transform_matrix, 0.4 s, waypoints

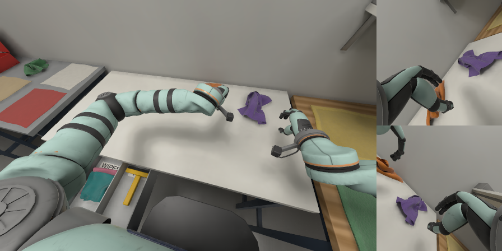R 490 -215 943, 53 0 -85, 85 0 53, 30, tips 13 18 104, 18 61 105, 3 61 105. L 555 1 937, 33 -8 -94, -91 25 -34, 47, tips 13 -9 105, 17 -69 105, 3 -69 105. Base. Head 15 45. Camera 162 20 1311, 54 18 -82, 25 -97 -5
right matrix: 0.001 0.848 0.530 0.490 1.000 -0.003 0.003 -0.215 0.004 0.530 -0.848 0.943; gripper: 0.030; thumb: 0.013 0.018 0.104; index: 0.018 0.061 0.105; middle: 0.003 0.061 0.105
left matrix: -0.260 -0.908 0.327 0.555 -0.965 0.247 -0.084 0.001 -0.005 -0.338 -0.941 0.937; gripper: 0.047; thumb: 0.013 -0.009 0.105; index: 0.017 -0.069 0.105; middle: 0.003 -0.069 0.105
base: 0.000 0.000 0.000
head: 0.262 0.787

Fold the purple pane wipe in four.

right matrix: -0.007 0.862 0.507 0.502 1.000 0.005 0.006 -0.214 0.003 0.507 -0.862 0.940; thumb: 0.013 0.017 0.104; index: 0.017 0.060 0.105
left matrix: -0.265 -0.909 0.323 0.557 -0.964 0.250 -0.087 0.000 -0.002 -0.334 -0.943 0.935; gripper: 0.045; thumb: 0.013 -0.011 0.105; middle: 0.003 -0.068 0.105
head: 0.260 0.789
